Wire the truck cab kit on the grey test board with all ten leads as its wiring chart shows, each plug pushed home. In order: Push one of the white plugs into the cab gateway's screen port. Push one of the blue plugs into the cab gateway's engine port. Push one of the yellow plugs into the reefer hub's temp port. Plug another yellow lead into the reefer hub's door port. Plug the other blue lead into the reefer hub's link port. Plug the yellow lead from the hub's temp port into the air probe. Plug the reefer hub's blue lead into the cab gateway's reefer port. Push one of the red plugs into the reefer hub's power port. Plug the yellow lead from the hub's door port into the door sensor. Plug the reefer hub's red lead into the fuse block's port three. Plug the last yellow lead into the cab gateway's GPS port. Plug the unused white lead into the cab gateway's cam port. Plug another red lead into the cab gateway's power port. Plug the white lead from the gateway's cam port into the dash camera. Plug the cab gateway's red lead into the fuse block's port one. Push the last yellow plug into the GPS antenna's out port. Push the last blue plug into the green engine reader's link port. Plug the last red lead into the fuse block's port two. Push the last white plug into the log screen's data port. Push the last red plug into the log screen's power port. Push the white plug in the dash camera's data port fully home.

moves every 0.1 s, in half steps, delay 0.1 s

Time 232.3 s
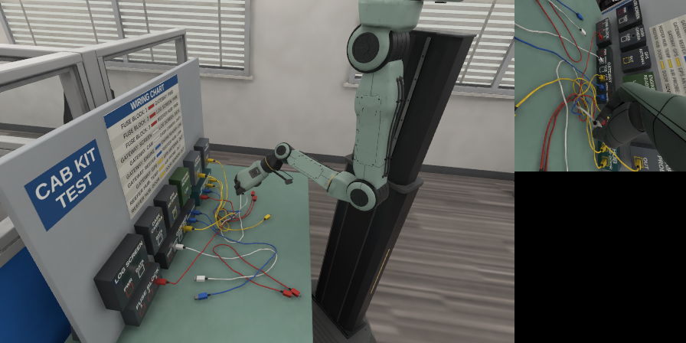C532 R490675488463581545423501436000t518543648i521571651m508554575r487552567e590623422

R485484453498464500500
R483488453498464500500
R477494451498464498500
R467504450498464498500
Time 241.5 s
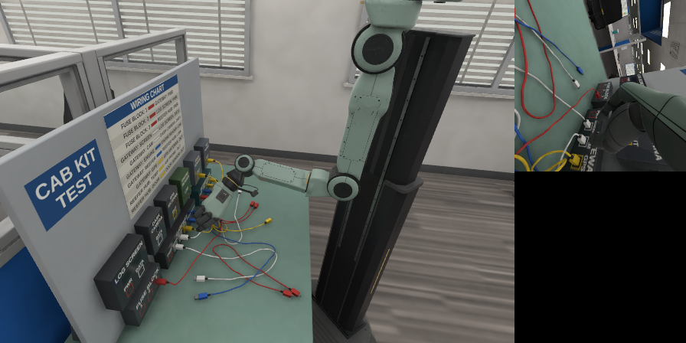C532 R459673436438579507480493402015t520532649i521581650m508552590r487549579e579625436

R558480530500526494500
R544496541500532492500
R535502546498536492500
R533502546498536492500
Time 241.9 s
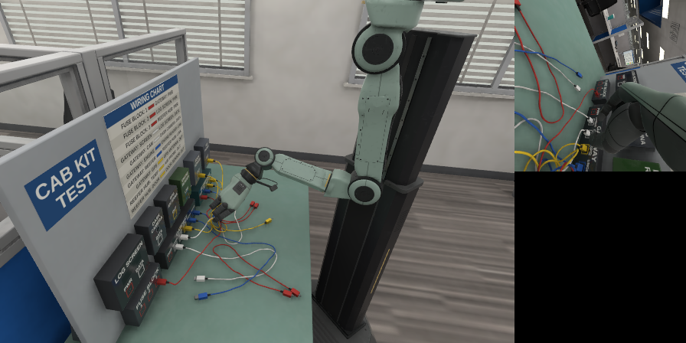C532 R472667441443581515466493406016t519531649i521581650m508552590r487549579e592624430

R533500546500536492500
R529500548502536492500
R523502549502536494500
R519504549500536494500
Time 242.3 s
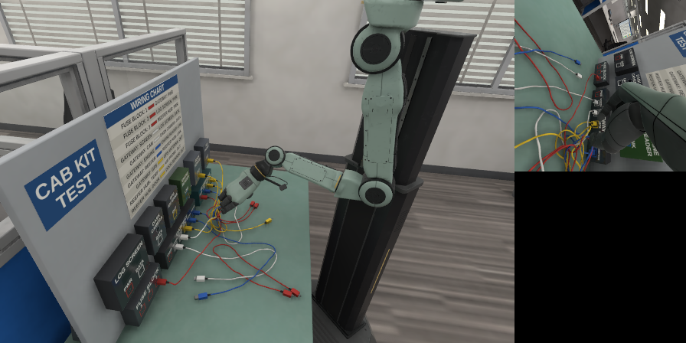C532 R481668453455584530439496421016t519531649i521581650m508552590r487549579e599622426

R519504549500536494500
R517502551502536494500
R517502551502536496500
R515502549502536496500
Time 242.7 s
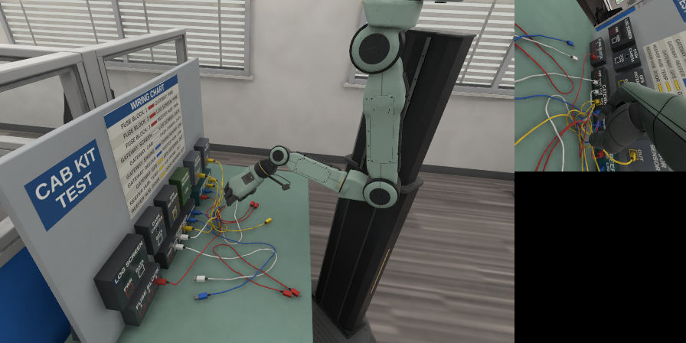C532 R486668465469586540420499441016t519531649i521581650m508552590r487549579e602621423

R515502549502536496500
R515504549502536498500
R517506547504536498500
R517508545504536498500
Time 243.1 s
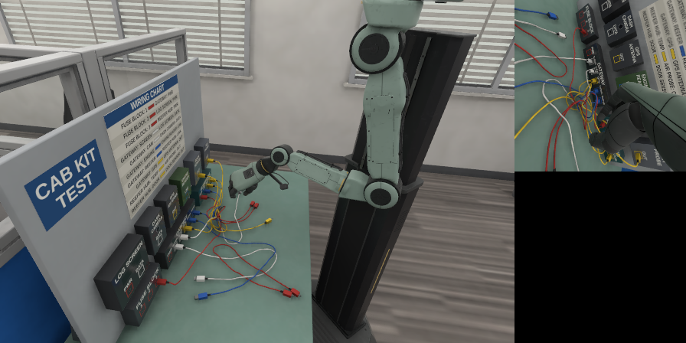C532 R490669476483586547406501465016t519531649i521581650m508552590r487549579e602621423

R517512545504536498500
R517516545506536498500
R519518545506536498500
R519520543506536500500
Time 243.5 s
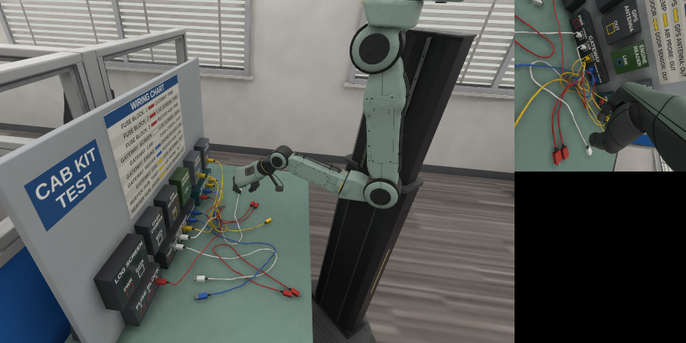C532 R495672486498585552400502492016t519531649i521581650m508552590r487549579e602621423

R522524541506534500500
R520526541508532500500
R518528537508530500500
R514532529506526500500
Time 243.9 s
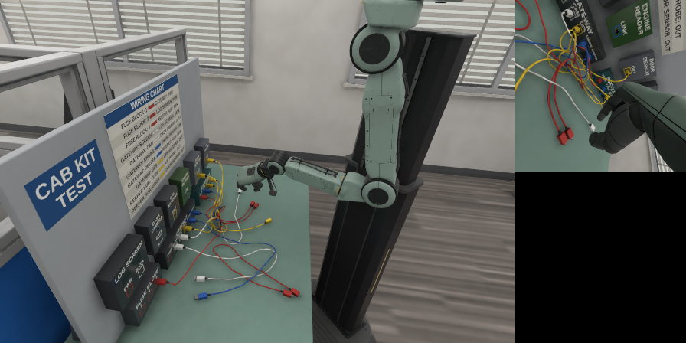C532 R500677496511583554402502518016t519531649i521581650m508552590r487549579e600622424

R509538519504516500500
R504542508502506500500
R502526502502502500500
hold
